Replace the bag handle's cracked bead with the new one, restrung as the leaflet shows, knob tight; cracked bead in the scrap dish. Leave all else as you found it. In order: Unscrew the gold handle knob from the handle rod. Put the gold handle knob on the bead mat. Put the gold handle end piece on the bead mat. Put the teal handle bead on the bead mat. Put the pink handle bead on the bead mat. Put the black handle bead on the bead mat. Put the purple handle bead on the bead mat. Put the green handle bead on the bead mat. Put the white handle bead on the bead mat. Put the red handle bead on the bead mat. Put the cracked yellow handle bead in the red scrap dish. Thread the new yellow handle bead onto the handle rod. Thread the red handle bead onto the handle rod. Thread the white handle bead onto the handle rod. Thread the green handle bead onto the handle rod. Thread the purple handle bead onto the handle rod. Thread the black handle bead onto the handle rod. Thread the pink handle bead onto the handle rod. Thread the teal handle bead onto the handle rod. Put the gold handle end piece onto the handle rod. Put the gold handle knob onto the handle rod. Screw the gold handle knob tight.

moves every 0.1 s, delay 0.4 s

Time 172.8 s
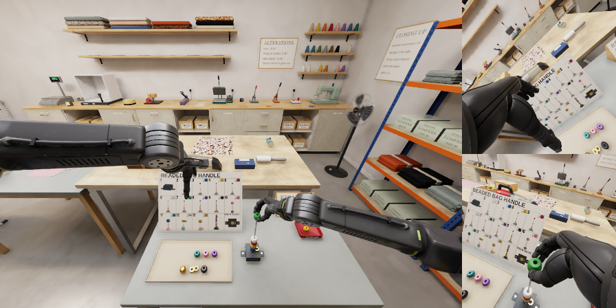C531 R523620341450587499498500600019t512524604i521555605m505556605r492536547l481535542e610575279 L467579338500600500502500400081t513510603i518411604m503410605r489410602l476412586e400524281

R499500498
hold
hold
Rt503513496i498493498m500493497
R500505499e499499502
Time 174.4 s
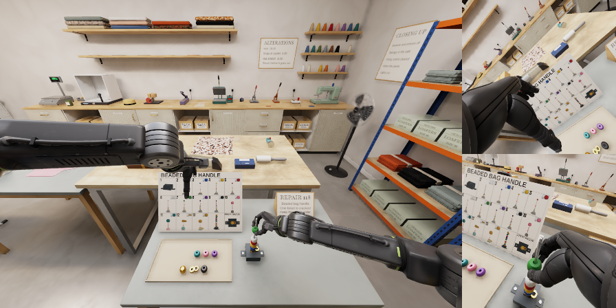C531 R522643341450586499497500600019t513523604i520555605m506555604r492536547l481535542e606587278 L467578338500600500502500400081t513510603i518411604m503410605r489410602l476412586e400524281

Rt500513496
hold
Rt500510498i499495499m500496499
Rt500503499i500498499m500498499
R500501499t501500500i500501500m500501500
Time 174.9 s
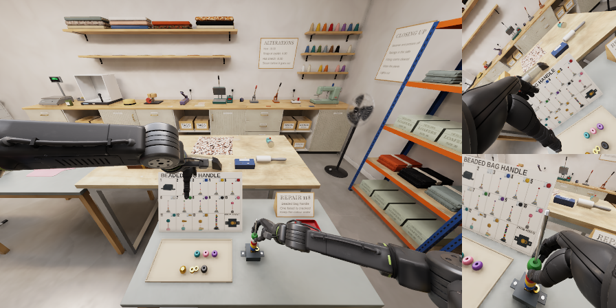C531 R523649341450586499498500600019t513524604i520555605m506555604r492536547l481535542e605588278 L467579338500600500502500400081t513510603i518411604m503410605r489410602l476412586e400524281

Rt501499500i500501500m500501500
R502499499t500498500i500502500m500502500
R512494498t500498500i499502500m500503500
R521487494t500494500i499506500m500506500r500499501l500500501
R522484476t500494500i499507500m500506500r500499503l500499503
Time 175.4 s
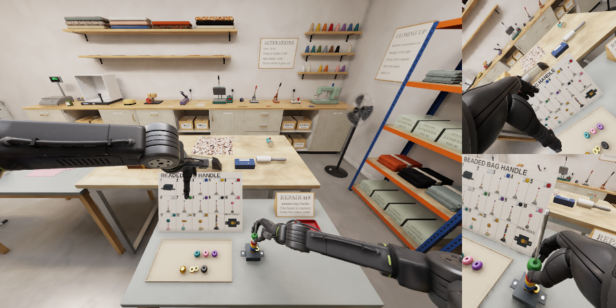C531 R523649341450587499498500600021t513522604i521556605m506556604r492536547l481535542e605589278 L467579338500600500502500400081t513510603i518411604m503410605r489410602l476412586e400524281

R513485459i500505500r500499506l501498505
R489489454m500502501r500499505l501499503
R465493461e493513502
R445499477r500500502l500500501e474523521
R435507491e460529532
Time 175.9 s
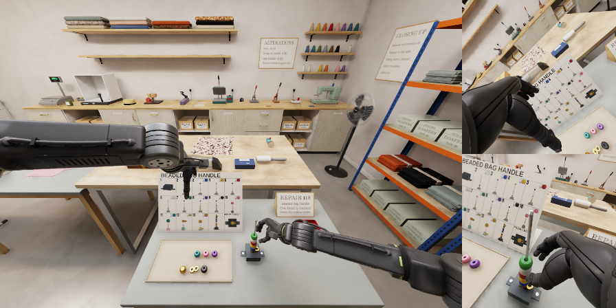C531 R528647339450587499498500600033t513517604i520562605m506562605r492535548l481534543e609586274 L467579338500600500502500400081t513510603i518411604m503410605r489410602l476412586e400524281

R436519504499497500500r500500502l500500501
R442531513500494500500l500500501
R449540519500492500500r500500502l500500501
R454546523501491500500l500500502
R457549525501491500500
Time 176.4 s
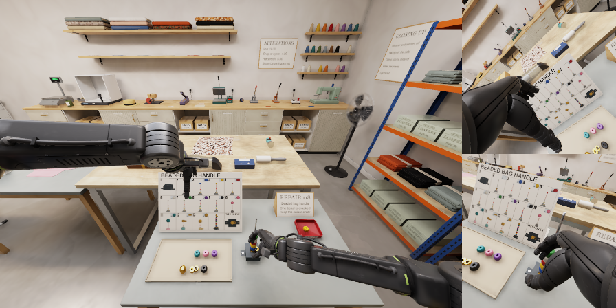C531 R515645327450587499498500600037t513515604i520564605m506564605r492534553l482533547e606591275 L467578339500600500502500400081t513510603i518411604m503410605r489410602l476412586e400524282

R459548525501492500500
R465542522501493500500e451513516
R473533518501495500500
R484520511
hold
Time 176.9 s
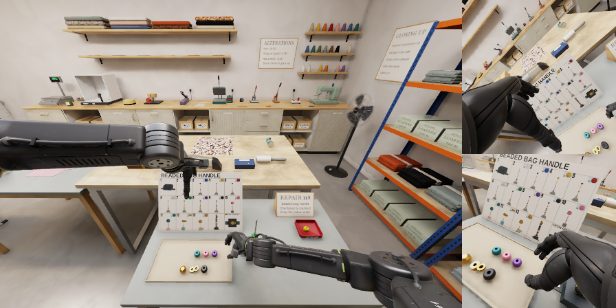C531 R494661334450587493487500599037t513515604i520564605m506564606r492534556l482533549e586602286 L467578338500600500502500400081t513510603i518411604m503410605r489410602l476412586e400524281

R498503502
R500500500500500500500
hold
hold
hold
